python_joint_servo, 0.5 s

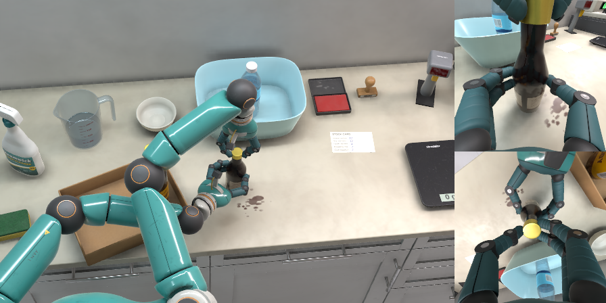R joints 136 9 93 81 75 108 49, 523 -386 177, 0 0 -100, 39 92 0, 19, tips 0 -18 145, 12 19 146, -12 18 146. L joints 126 -3 -88 69 -157 57 5, 519 -379 85, 75 -58 -31, -61 -79 -1, 47, tips 0 32 145, 12 -32 146, -12 -32 146. Torso joints 399. Camera -491 -222 1630, 57 -8 -82, -10 -99 2
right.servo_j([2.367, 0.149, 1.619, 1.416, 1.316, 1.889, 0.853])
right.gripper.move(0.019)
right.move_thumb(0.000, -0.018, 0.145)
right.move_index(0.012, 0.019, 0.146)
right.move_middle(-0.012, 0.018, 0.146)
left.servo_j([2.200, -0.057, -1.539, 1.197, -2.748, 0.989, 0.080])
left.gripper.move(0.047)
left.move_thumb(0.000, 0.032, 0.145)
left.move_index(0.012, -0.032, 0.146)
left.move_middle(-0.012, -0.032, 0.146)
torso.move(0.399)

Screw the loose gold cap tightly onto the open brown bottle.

right.servo_j([2.321, 0.144, 1.561, 1.429, 1.359, 1.933, 1.502])
right.gripper.move(0.004)
right.move_thumb(0.000, 0.002, 0.136)
right.move_index(0.012, 0.004, 0.140)
right.move_middle(-0.012, 0.004, 0.141)
left.servo_j([2.200, -0.056, -1.537, 1.198, -2.747, 0.990, 0.082])
left.gripper.move(0.032)
left.move_thumb(0.000, -0.002, 0.132)
left.move_index(0.012, -0.005, 0.138)
left.move_middle(-0.012, -0.005, 0.138)
